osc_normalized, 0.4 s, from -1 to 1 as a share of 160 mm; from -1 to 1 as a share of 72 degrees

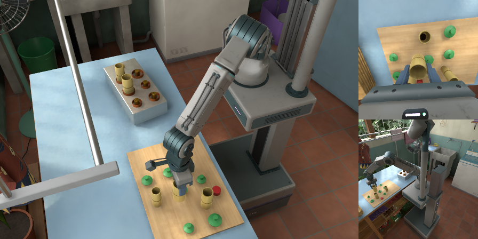R 508 384 923, -1 0 -100, 0 -100 0, 44. Base. Camera 712 946 1896, -23 -63 -74, -94 34 0

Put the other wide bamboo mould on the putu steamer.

[-0.029, -0.635, 0.221, 0.000, 0.000, 0.000, 0.38, 0.000, 0.000, 0.000]
